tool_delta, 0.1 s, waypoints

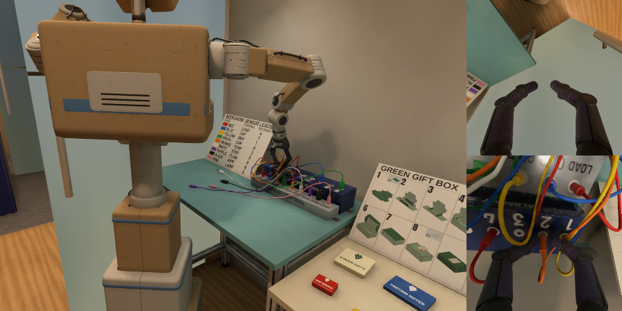R 239 404 1216, 18 94 28, -73 -6 68, 18, tips 0 -18 146, 0 17 146. L -464 222 1188, -9 94 33, -97 -1 -24, 20, tips 0 18 146, 0 -18 147. Base. Camera 1352, 1 29 96, 100 -3 0

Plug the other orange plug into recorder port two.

R489499494500500500501t500500500i500500501 L500500500500500500501t500501500i500500499 B500500500
